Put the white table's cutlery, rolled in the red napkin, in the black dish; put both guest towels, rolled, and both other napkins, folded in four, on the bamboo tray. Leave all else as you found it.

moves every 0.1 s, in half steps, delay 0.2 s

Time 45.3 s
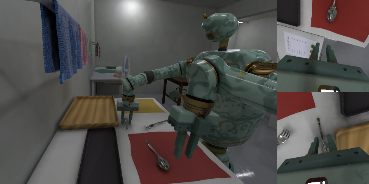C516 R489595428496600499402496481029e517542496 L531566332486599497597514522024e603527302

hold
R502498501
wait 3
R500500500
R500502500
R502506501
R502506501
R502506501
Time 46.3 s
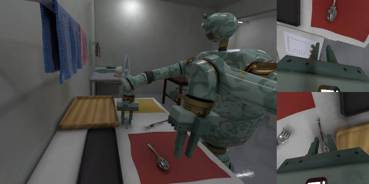C516 R489596428497600499402496481029e517542496 L531566332486599497597514522024e603527302

R501508498
R501506498
R500504500
hold
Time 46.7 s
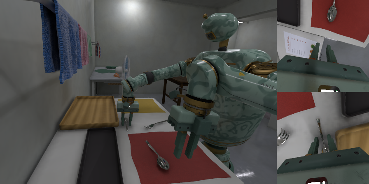C516 R489597427497600499402496481029e517543496 L531566332486599497597514522024e603527302

hold
R502502501500500500495
hold
R500500500500500500495
hold
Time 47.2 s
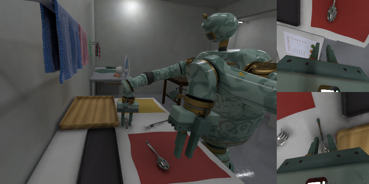C516 R489598427497600499402497481024e517543496 L531565332486599497597514522024e603527302

R500500500500500500495
hold
R500500500500500500495
hold
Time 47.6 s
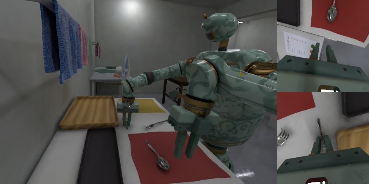C516 R489598427497600499402497481014e517543496 L531566332486599497597514522024e603527302

R500500500499500502497
hold
R502500501
hold
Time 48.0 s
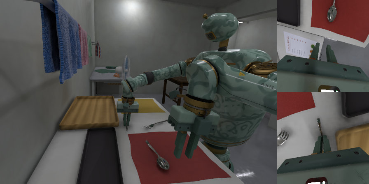C516 R489598427497600499402496481006e517543496 L531566332486599497597514522024e603527302

R502500501500500500497
hold
hold
R502490501500500500504
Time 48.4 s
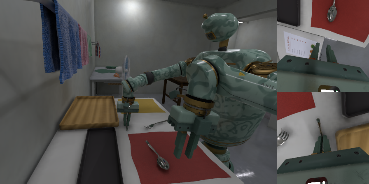C516 R489598427496600499402496481006e517543496 L531566332486599497597514522024e603527302

R503480499
R505470496
R508464490
R515464481
R523472471501498498500
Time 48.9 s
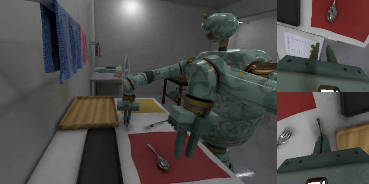C516 R490593427496600499402496481006e516540496 L531566332486599497597514522024e603527302

R531480460
R538484452500498500500
R539484449499496502500
R539486449
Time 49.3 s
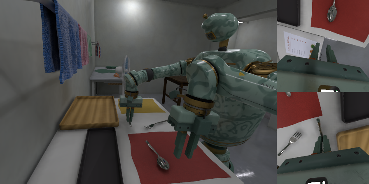C516 R495588420497600499402497480006e516536489 L531566332486599497597514522024e603527302

R541490450500498500500
R539492449500496500500
R539498449
R542502448500496500500
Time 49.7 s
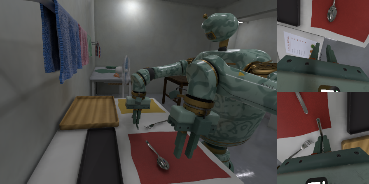C516 R504585409496600499403496478006e517534480 L531566332486599497597514522024e603527302

R541506450500496500500
R539506449498496499500
R539506449498496499500
R539506449500496500500e522510451
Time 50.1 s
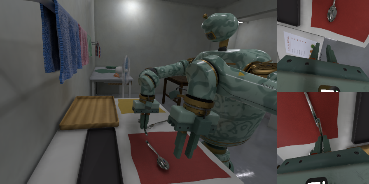C516 R513586397497600500403497475006e520534469 L531566331486599497597514522024e603527302

R538510452
R532512458499498502500
R524514468
R517520477500498500500
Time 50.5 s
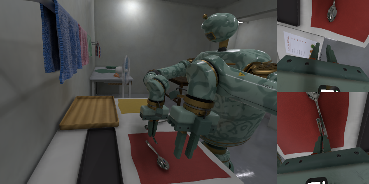C516 R521588386497600500404497473006e525536459 L531566331486599497597514522024e603528302

R509522487
R504522493
R502518496
R500514500
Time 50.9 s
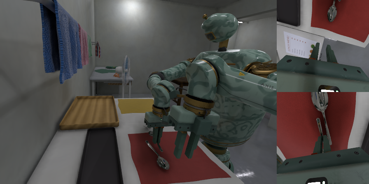C516 R524593382497600500404497472006e528539455 L531566331486599497597514522024e603528302

R500510500
R500508500
hold
hold
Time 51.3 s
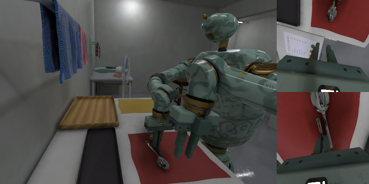C516 R524596382497600499404497472006e529540455 L531566332486599497597514522024e603528302

hold
R501500503500500500510
R501500503500500500508
hold
R500498500
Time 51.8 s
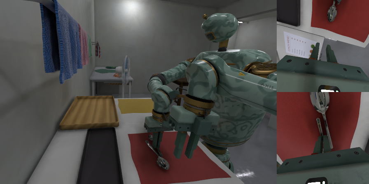C516 R524596382497600499404497472015e529541455 L531566331486599497597514522024e603528302

hold
hold
hold
R502494501
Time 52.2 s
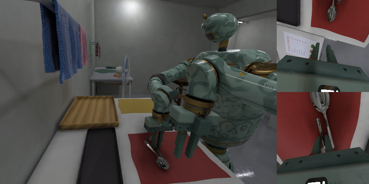C516 R524596382497600499404497472014e529540455 L531566331486599497597514522024e603528302

R502486501
R500478500
R502474501
R502474508500504500500
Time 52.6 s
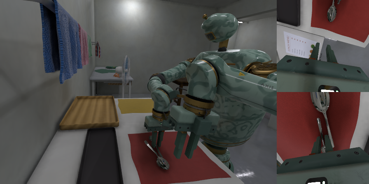C516 R524594382497600499404497472014e528539455 L531566331486599497597514522024e603528302

R504474518501510498500
R506476531500516496500
R506480540500520496500
R505484537500518496500
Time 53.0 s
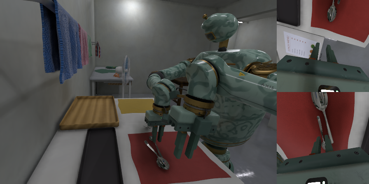C516 R524589384498600500403498477014e525536458 L531566331486599497597514522024e603528302

R504488530501516498500
R503494515
R502498505501502498500
hold
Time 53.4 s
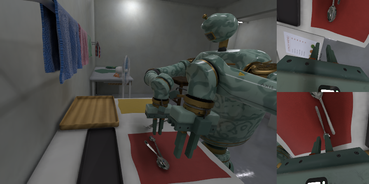C516 R525586391499600500401499490014e522534464 L531566332486599497597514522024e603528302

hold
R503498511500508500516
R505498523500516500500
R507500538500524500500
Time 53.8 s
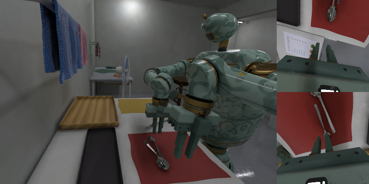C516 R525586392500600500400500490014e521533465 L531566331486599497597514522024e603528302

R510502549500530500500
R511500554500534500500
R510500553500534500500
R511500551500534500500
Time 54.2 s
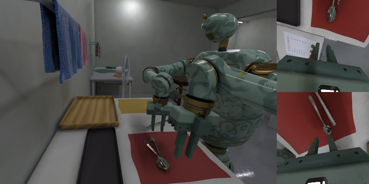C516 R527586401500600500400500510030e517531474 L531566332486599497597514522024e603528302

R512500552500534500500e489496549
R510502553501532498500
R510502553501534498500
R510500553500534500500
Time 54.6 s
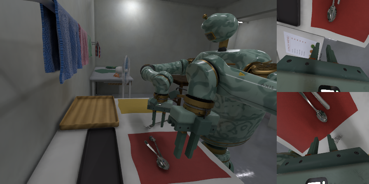C516 R529586412500600500406500535030e515530485 L531566331486599497597514522024e603528302

R511500551500534500500
R512500552501534498500
R511502551501532498500
R508506548500528500500
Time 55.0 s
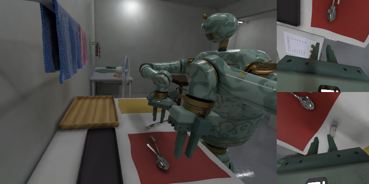C516 R531587424500600499419500558030e514527496 L531566332486599497597514522024e603528302

R508510541500526500500
R503514531501520498500
R502520522501514498500
R501522514502508501500
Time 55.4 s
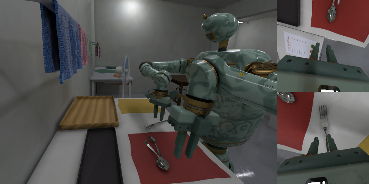C516 R532588433500600499433500574030e514526504 L531566332486599497597514522024e603528302

R501520507502504501500
R501516503500502500500
R502512501
hold
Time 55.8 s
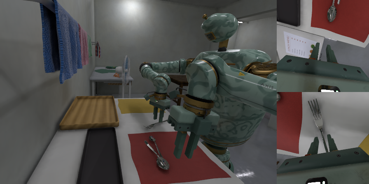C516 R532593436500600500437500578030e514529506 L531566332486599497597514522024e603528302

R500500500
hold
hold
R502502501
R502504501e502510501
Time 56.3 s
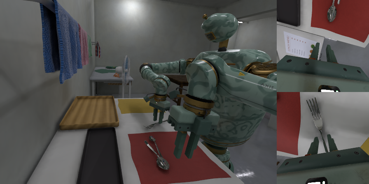C516 R532594436500600500437500578030e515530506 L531566332486599497597514522024e603528302

R502506501e504512502
R504508502
R504508502
R504508500
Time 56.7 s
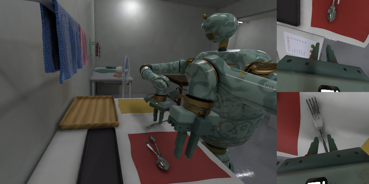C516 R532595436500600500437500578030e515532506 L531565332486599497597514522024e603527302

R503506499
R502504501
R502502501
hold
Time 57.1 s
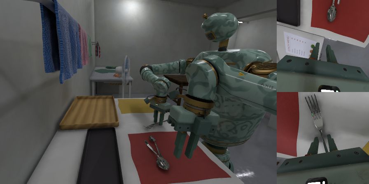C516 R533597436500600500437500578030e515533506 L531566332486599497597514522024e603527302

hold
R502500501500500500494
hold
hold
R500498500500500500494
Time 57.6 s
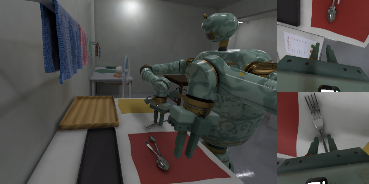C516 R533597436500600500437500578024e515533506 L531566332486599497597514522024e603527302

hold
R500500500500500500494
hold
R502500501500500500496
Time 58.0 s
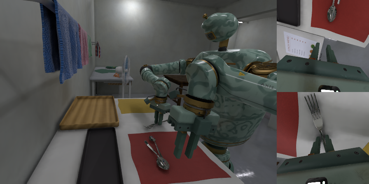C516 R533597436500600500437500578012e515533506 L531566332486599497597514522024e603527302

hold
R500498500500500500497
R500498500
hold
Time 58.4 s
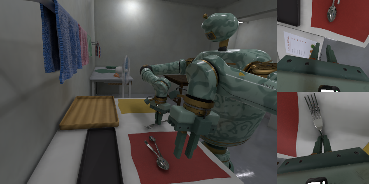C516 R533597436500600500437500578007e515533506 L531566332486599497597514522024e603527302

hold
hold
R500490500
R499480497
R499470490500496500500
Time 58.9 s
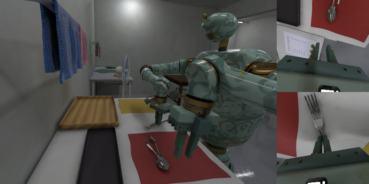C516 R533597436500600500437500578007e515532506 L531566332486599497597514522024e603527302

R499466481500490500500
R496470470500480500500
R493474462500472500500
R493478455500468500500
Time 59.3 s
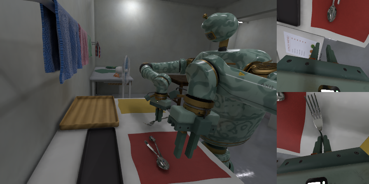C516 R532590432500600500431500572007e514528502 L531565332486599497597514522024e603527302

R492482452500466500500
R493482451499464502500
R493482451499464502500e503506454
R491484450500466500500e504512455
